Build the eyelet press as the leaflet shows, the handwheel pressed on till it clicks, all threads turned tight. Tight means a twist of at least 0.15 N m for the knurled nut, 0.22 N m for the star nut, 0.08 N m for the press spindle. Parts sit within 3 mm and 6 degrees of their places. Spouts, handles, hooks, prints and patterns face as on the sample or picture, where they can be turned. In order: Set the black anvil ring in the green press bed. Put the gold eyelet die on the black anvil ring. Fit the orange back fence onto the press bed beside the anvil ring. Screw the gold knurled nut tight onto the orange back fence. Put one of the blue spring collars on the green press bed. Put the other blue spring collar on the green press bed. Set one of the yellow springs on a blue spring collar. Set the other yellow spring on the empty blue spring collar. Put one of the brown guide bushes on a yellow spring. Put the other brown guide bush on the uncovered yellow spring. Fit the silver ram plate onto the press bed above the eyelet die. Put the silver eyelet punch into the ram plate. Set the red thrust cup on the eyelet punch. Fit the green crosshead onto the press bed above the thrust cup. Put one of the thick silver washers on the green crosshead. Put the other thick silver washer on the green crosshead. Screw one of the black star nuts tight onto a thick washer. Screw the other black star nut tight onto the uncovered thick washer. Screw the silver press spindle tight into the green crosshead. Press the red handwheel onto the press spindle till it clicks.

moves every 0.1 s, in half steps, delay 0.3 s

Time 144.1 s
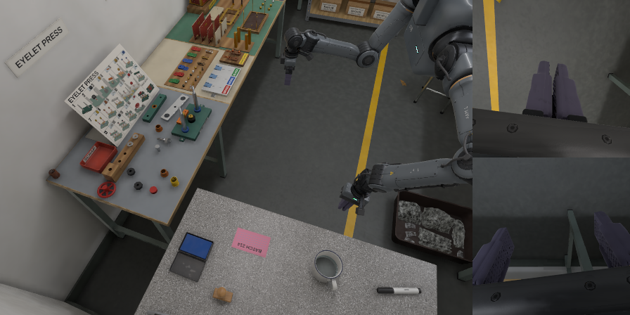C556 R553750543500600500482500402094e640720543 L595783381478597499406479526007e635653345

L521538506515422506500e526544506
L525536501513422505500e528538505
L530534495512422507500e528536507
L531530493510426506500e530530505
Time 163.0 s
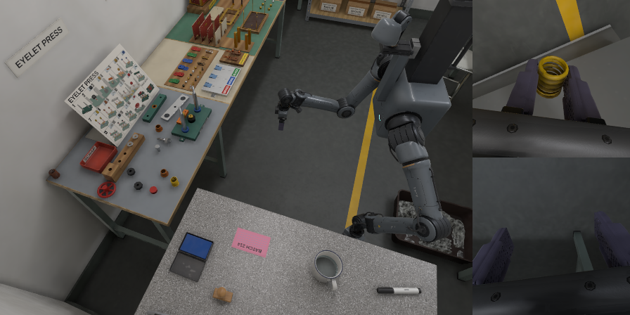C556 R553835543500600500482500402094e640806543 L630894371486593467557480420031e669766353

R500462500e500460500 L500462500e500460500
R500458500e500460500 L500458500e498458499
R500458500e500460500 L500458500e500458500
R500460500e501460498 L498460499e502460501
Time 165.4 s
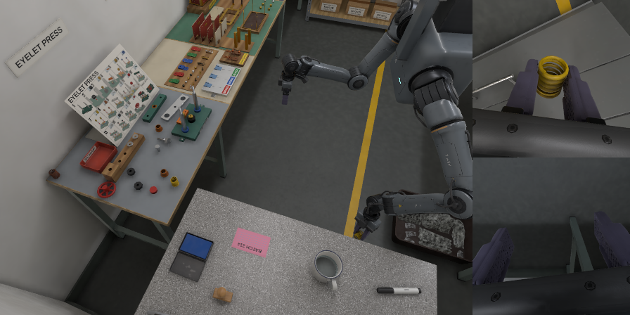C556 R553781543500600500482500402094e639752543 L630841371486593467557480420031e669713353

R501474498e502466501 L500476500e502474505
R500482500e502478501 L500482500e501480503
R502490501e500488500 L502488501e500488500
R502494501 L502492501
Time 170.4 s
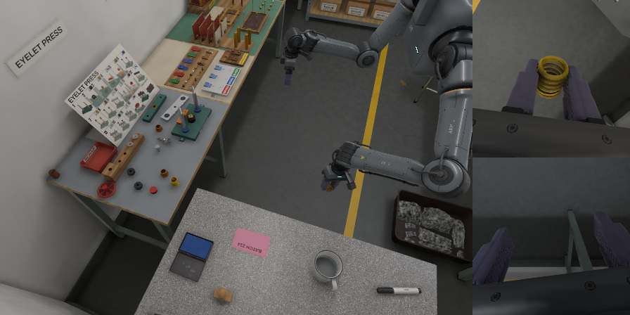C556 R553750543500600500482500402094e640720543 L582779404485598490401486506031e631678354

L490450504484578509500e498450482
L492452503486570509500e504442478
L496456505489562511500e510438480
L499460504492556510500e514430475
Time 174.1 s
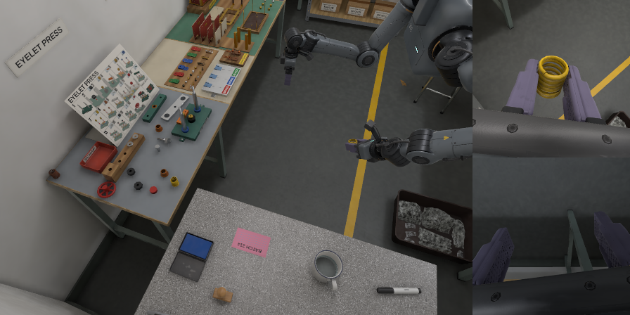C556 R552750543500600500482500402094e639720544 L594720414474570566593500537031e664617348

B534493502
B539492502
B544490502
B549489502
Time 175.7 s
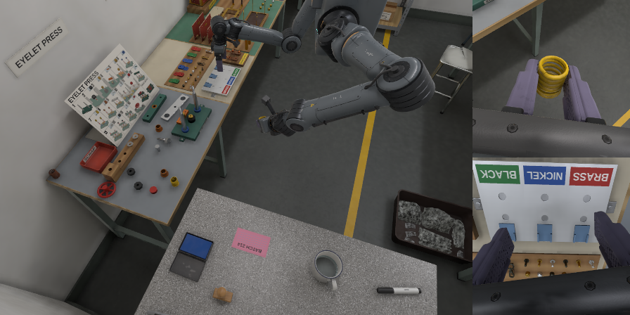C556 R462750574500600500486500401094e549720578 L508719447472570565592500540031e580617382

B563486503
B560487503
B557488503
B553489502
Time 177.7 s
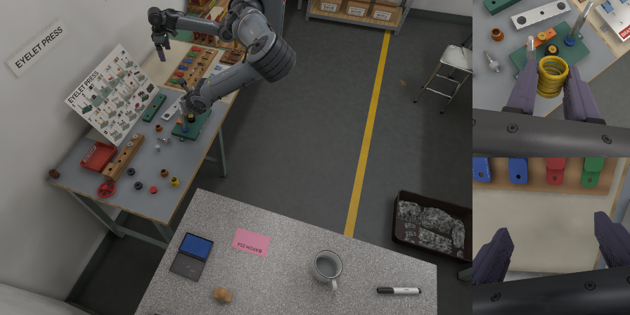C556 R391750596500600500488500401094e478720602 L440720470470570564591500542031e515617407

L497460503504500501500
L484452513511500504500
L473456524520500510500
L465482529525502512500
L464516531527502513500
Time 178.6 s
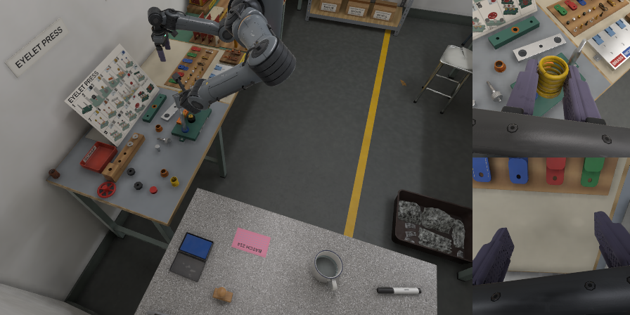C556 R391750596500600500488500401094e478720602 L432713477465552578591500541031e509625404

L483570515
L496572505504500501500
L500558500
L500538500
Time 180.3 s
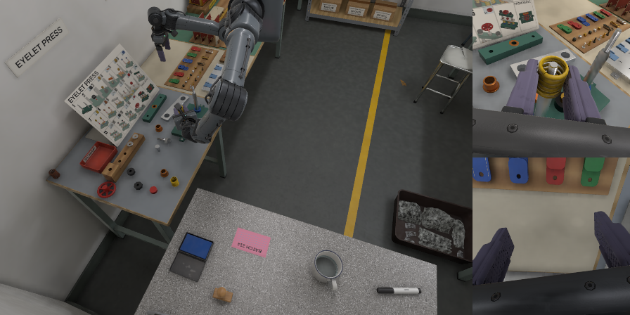C556 R391750596500600500488500401094e478720602 L425740483461531587591500541031e485649403

hold
hold
L501500498
hold
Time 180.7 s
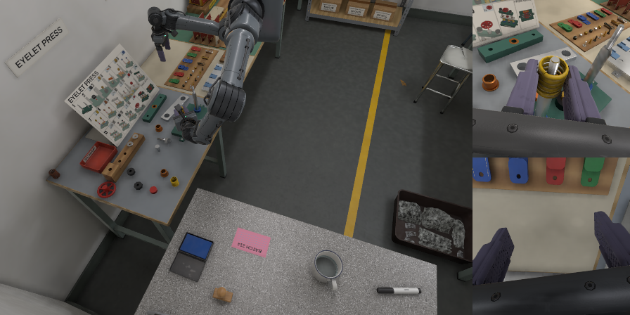C556 R391750596500600500488500401094e478720602 L424742483461531587591500541031e484651403

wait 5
L501516498
L501534498
L503552497
L501560496498498499500
L501566496
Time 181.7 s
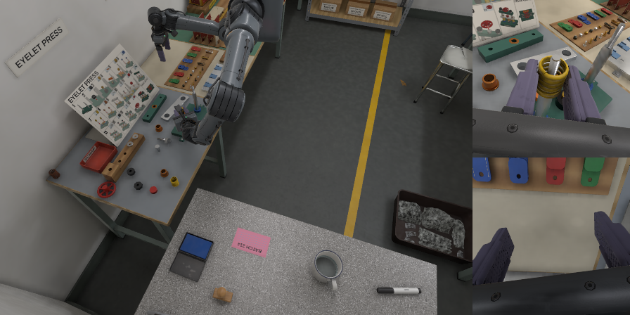C556 R391750596500600500488500401094e478720602 L424744483461530587591500541031e482653404

L501566496e466550521
L501558496
L501546496
L503532497
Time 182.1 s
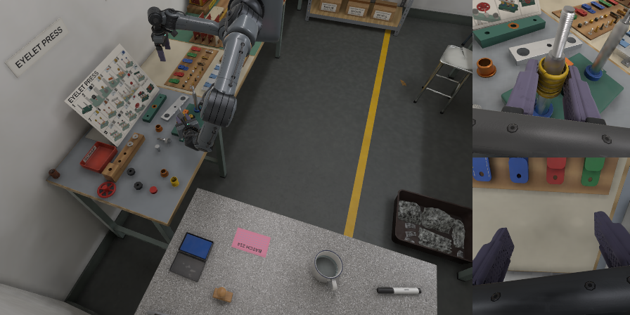C556 R391750596500600500488500401094e478720602 L424757483461531587591500541031e475664408

L501520496
L501510496
hold
hold
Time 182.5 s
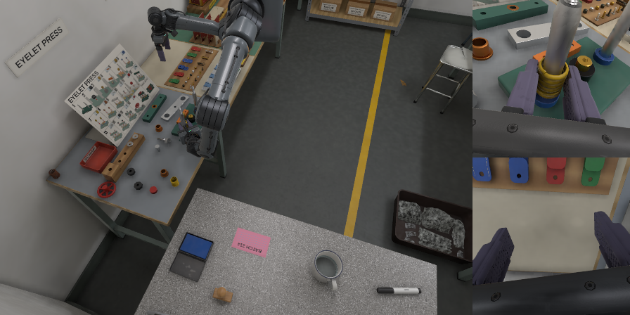C556 R391750596500600500488500401094e478720602 L424766483461531587591500541031e472670410

L501500496500500500510
hold
hold
hold
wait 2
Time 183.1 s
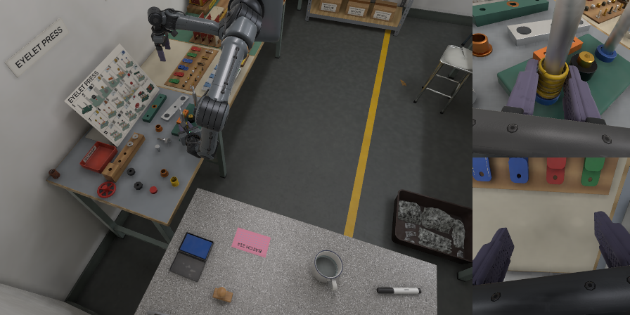C556 R391750596500600500488500401094e478720602 L424767483461531587591500541032e472670411

hold
hold
hold
hold
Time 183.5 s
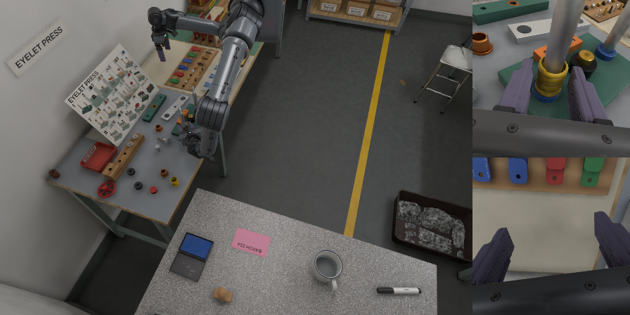C556 R391750596500600500488500401094e478720602 L425767483461531586591500542041e472670411

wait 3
L497482501
L497462501
L499442497
L502430494498500499500
L508438480494500498500
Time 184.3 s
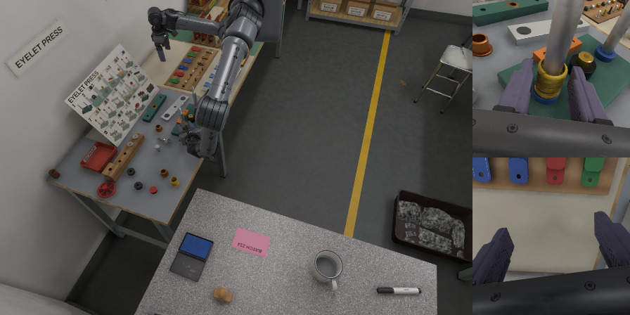C556 R391750596500600500488500401094e478720602 L424764483461531586591500542041e473667409

L515458461491500496508
L518484438486502492500
L517504419480502490500
L509514407478500491500
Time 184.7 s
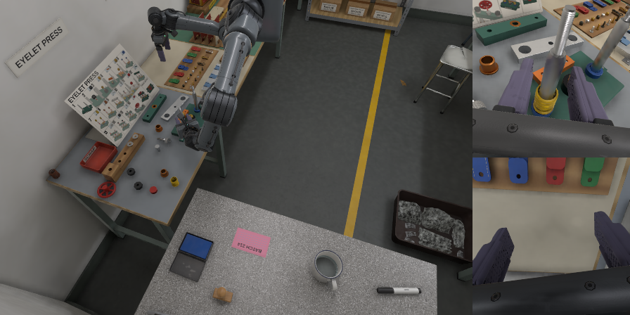C556 R391750596500600500488500401094e478720602 L426751480461534585591500542041e482653404

L500518401477500489500
L490520399475500488500
L482520398475500488500
L477520401475500488500
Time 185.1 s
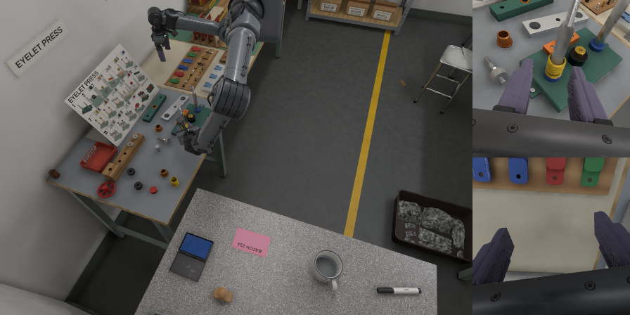C556 R391750596500600500488500401094e478720602 L429752462464550579591500541041e489645402

L474518404474500490500
L474518404476500490500
L475518406477500489500
L479516417478500489500
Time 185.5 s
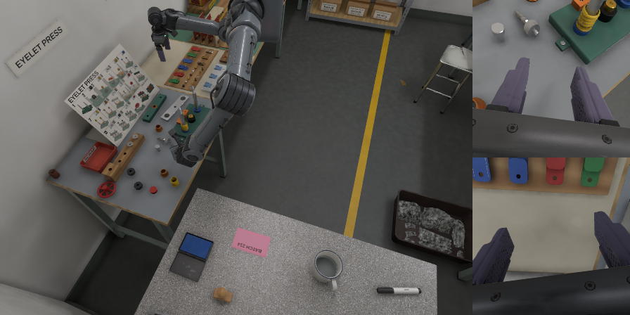C556 R391750596500600500488500401094e478720602 L424756439469567568591500542049e490643402

L485514429481500493500
L493510448485500494500
L496506466491500496500
L498502484496500499500
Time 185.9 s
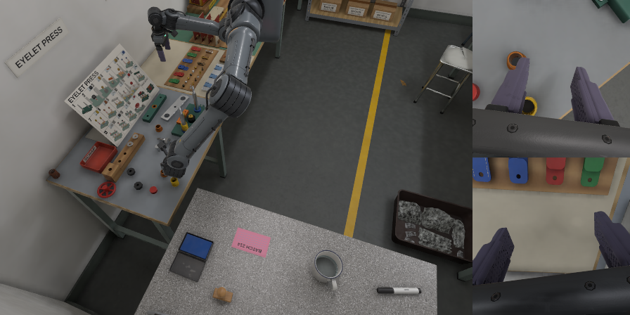C556 R391750596500600500488500401094e478720602 L419760419475579556591500542049e486645403

L500502496
hold
hold
L500514500
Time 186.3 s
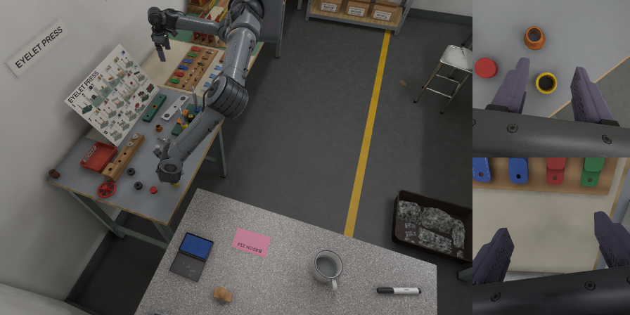C556 R391750596500600500488500401094e478720602 L419761413477583551591500541049e485646403

L498528499
L499540502
L499544502
L500536500
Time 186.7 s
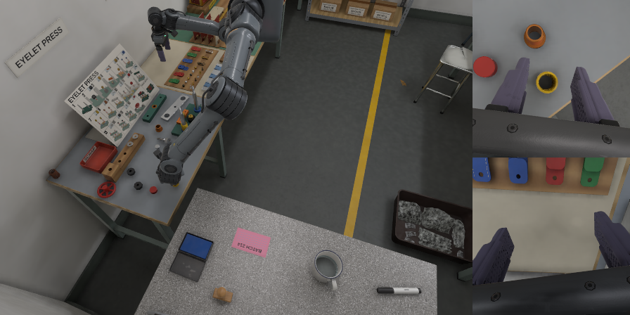C556 R391750596500600500488500401094e478720602 L419764413477583551591500541049e483648403

L500524500
L500512500
hold
hold
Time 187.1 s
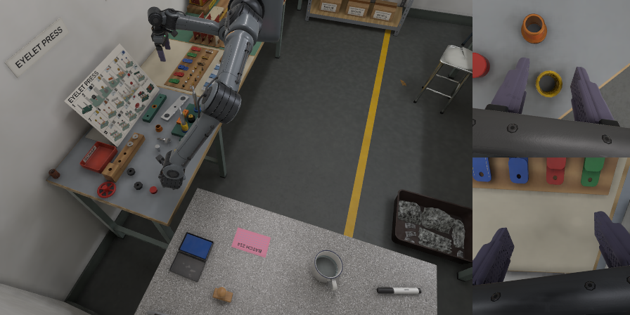C556 R391750596500600500488500401094e478720602 L418772413477583551591500541049e480653404

L501498498498500499473
hold
L498500499
hold
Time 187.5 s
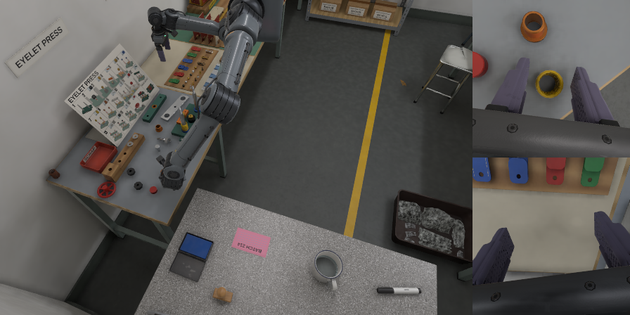C556 R391750596500600500488500401094e478720602 L419772413477583551591500541049e480653404

hold
hold
hold
hold
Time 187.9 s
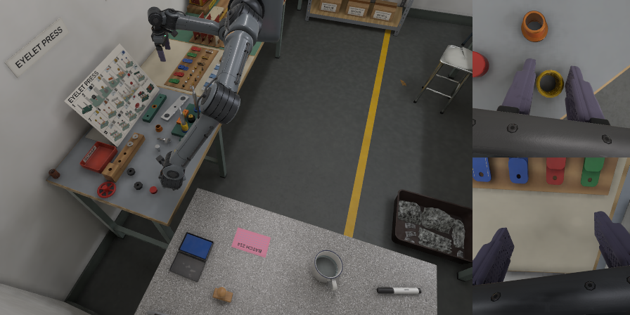C556 R391750596500600500488500401094e478720602 L418772413477583551591500541031e480653404

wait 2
L502480501
L502460505
L505448526500506500500
L508442550502510501500
L512442573502514501500
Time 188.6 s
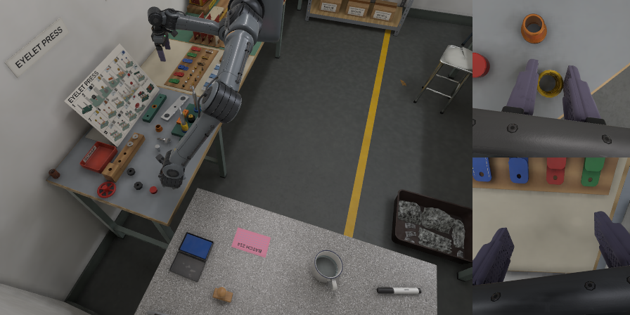C556 R391750596500600500488500401094e478720602 L419768413477583550591500542031e482650404

L517442586500516500500e534474496
L520444592501518498500
L520444592503518499500
L520444590503518499500
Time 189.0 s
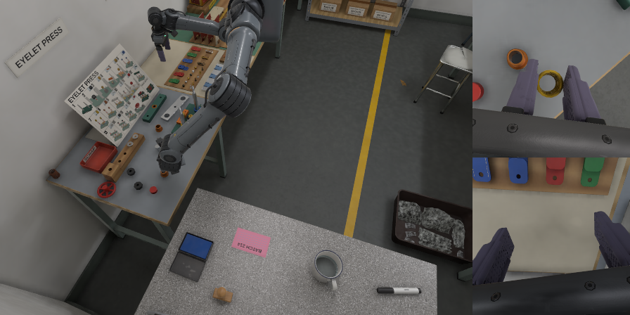C556 R391750596500600500488500401094e478720602 L422755428482583552595501533031e489642402

L518442591500518500500
L520444592500518500500
L520444590502518501500
L519442589503518499500
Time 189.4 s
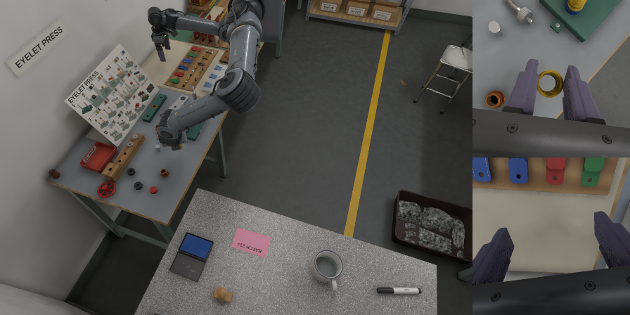C556 R391750596500600500488500401094e478720602 L426743449489583554598500519031e494638402

L519442589501518498500
L518444591500518500500
L517448593500518500500
L517458597503518499500
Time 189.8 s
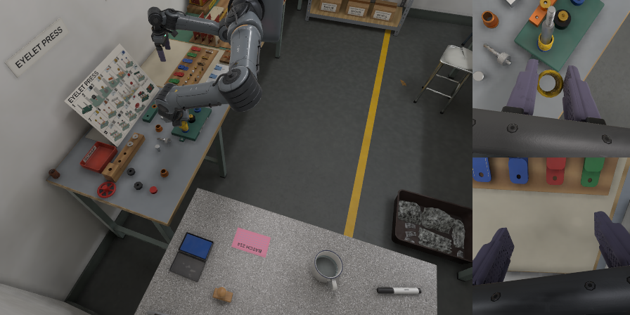C556 R391750596500600500488500401094e478720602 L430730469497583556600500506031e494638402

L516470601503516499500
L515474603500510500500
L513476602
L511480597
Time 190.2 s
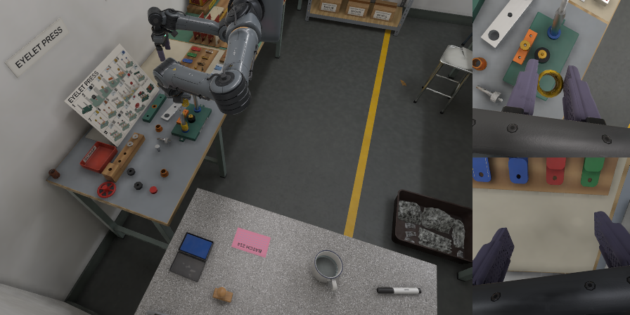C556 R391750596500600500488500401094e478720602 L434721490505583556600500492031e484642403

L511490586
L508516568e438528525
L504542545
L502562522
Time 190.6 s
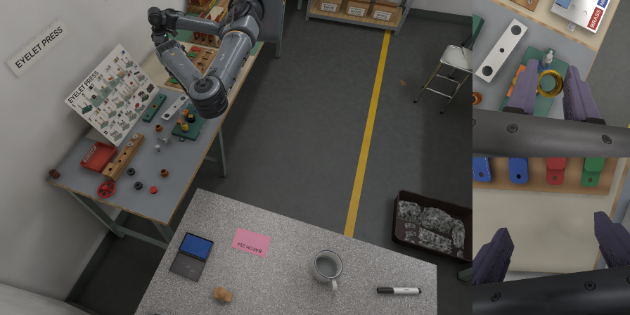C556 R391750596500600500488500401094e478720602 L437717511505583555600500491031e468651408

L502570507
L500556500
L501538498
L501520498
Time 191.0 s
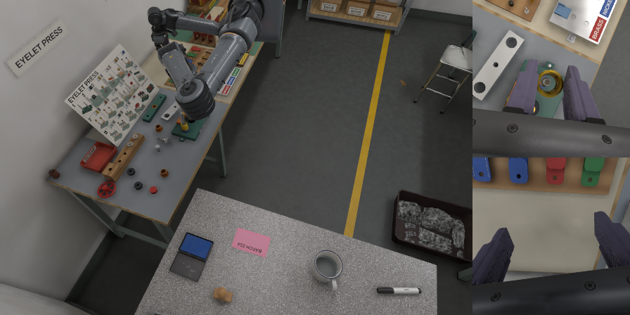C556 R391750596500600500488500401094e478720602 L437729518505583556600500491031e461657412

hold
hold
hold
L498500499
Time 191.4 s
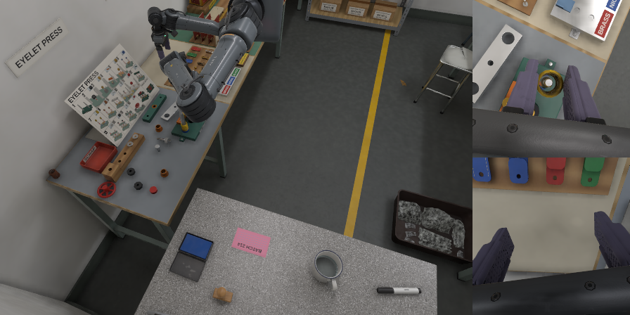C556 R391750596500600500488500401094e478720602 L438734518505583555600500491031e461659412

L498506499
L500510500
L500510500
L500508500
L500508500
L502508501
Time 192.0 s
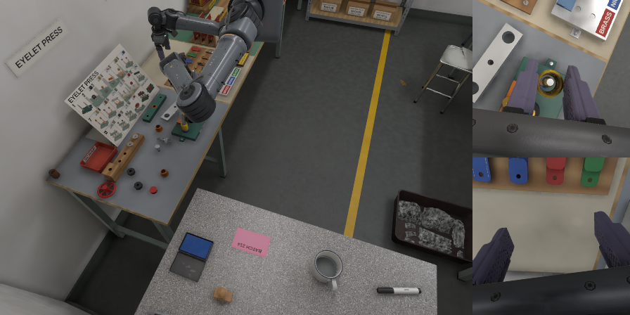C556 R391750596500600500488500401094e478720602 L437736518505583555600500491031e461660412

L502508501
L500508500
L498506499
hold
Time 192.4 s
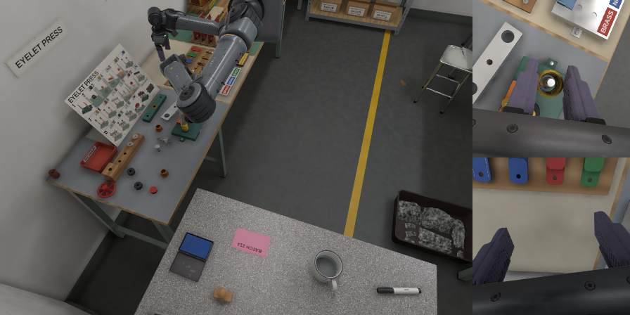C556 R391750596500600500488500401094e478720602 L437738518505583556600500491031e461661412

hold
L500514500
L500532500
L500548500
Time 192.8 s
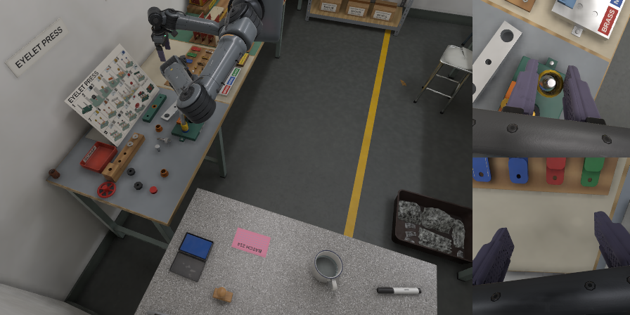C556 R391750596500600500488500401094e478720602 L437739518505583556600500491031e461661413

L501560498
L501564498
L500564500
L500556500
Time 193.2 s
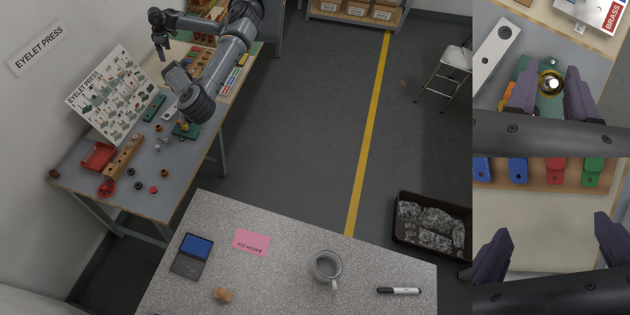C556 R391750596500600500488500401094e478720602 L437747518505583556600500491031e460665414

L500544500
L501530498
L500518500500502500500e494504504
L498508499e493498502
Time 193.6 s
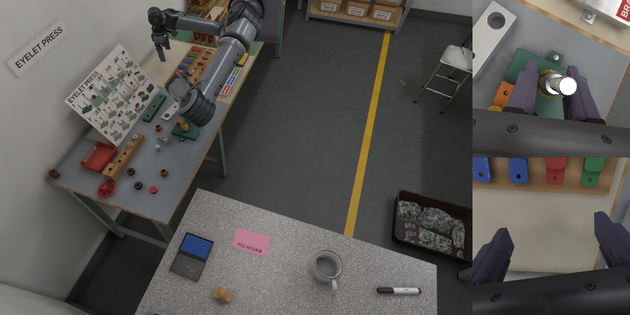C556 R391750596500600500488500401094e478720602 L437760518505583555600500491031e459671416

L498502499
hold
hold
L501500498500500500511
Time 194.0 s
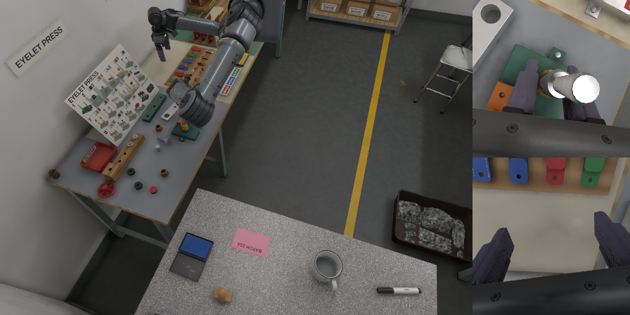C556 R391750596500600500488500401094e478720602 L437764518506583556599500490031e458672417

hold
hold
hold
hold
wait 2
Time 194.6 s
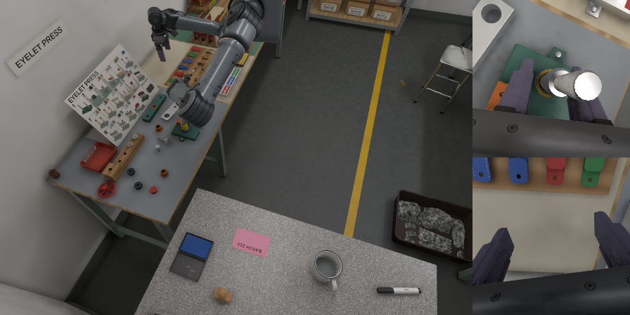C556 R391750596500600500488500401094e478720602 L437764517506583556599500490042e459671417

hold
L500482500
L500460496
L495438479
L491426462
L489430457
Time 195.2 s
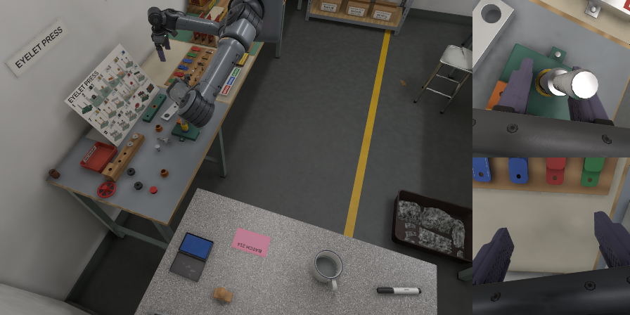C556 R391750596500600500488500401094e478720602 L437761517506583556599500490042e459669416

L484442459500498500503
L466462454503492499500
L448480447506486500500
L427484450509478499500
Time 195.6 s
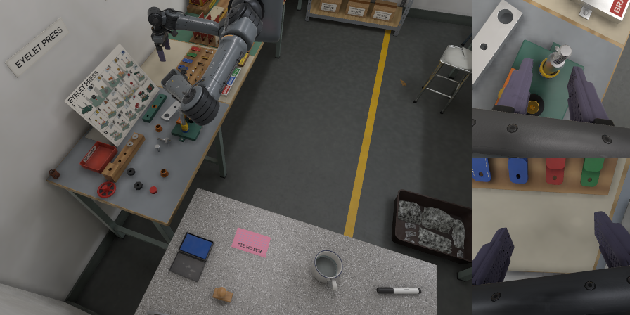C556 R391750596500600500488500401094e478720601 L435746509505583556600500490042e466659410

L411486463511472500500
L404496475512468503500
L405508484512468503500
L419520487510472502500
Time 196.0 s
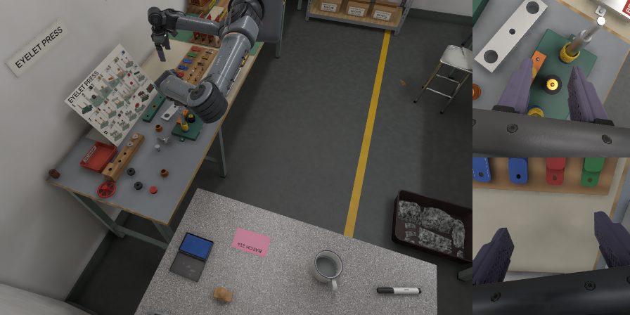C556 R391750596500600500488500401094e478720602 L422741499498580560600500504042e471654407

L433534491508478501500
L444558491506480502500
L451576489506482502500e473534519
L458576488506484502500
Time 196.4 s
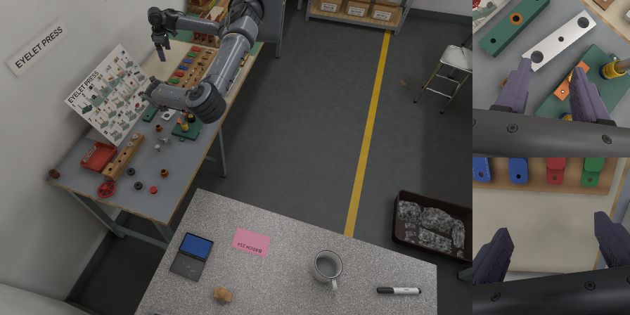C556 R391750596500600500488500401094e478720602 L403743495483575564597500526045e467658409

L462564487503486503500
L475548488501490503500
L486532492501494503500
L493516495
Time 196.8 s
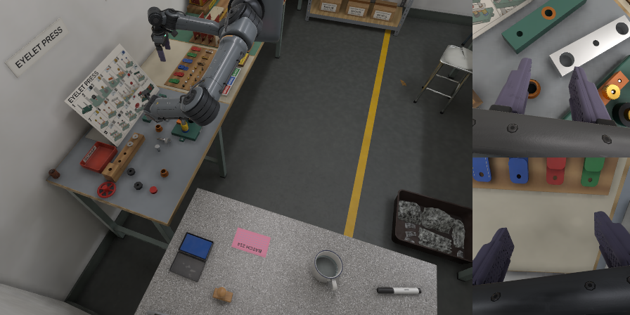C556 R391750596500600500488500401094e478720602 L392758493474572565593499538045e462666413

hold
hold
hold
L497514501
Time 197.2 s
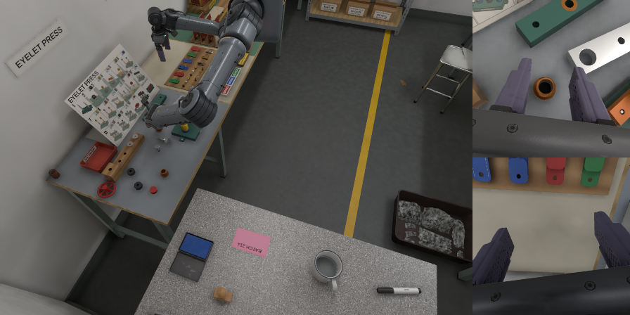C556 R391750596500600500488500401094e478720602 L389764491471571564591500541045e461668415

L497530501
L499542502
L500548500
L500542500
L502528501
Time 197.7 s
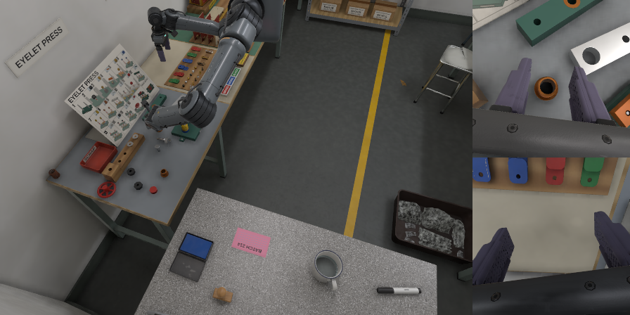C556 R391750596500600500488500401094e478720602 L389769491471571564591500541045e460672417

L501514498
hold
hold
L500500500500500500473
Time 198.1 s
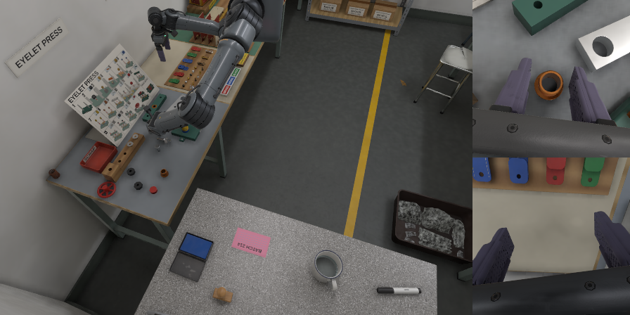C556 R391750596500600500488500401094e478720602 L389776491471571564591500541045e458675419

hold
hold
hold
hold
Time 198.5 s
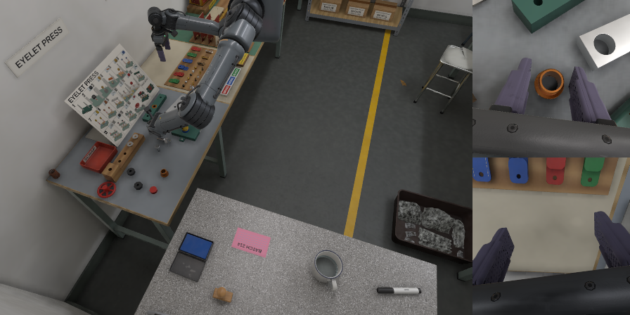C556 R391750596500600500488500401094e478720602 L389777491471571564591500541039e458675419

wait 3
L500480500
L504458500
L519434495
L538420491501500498500
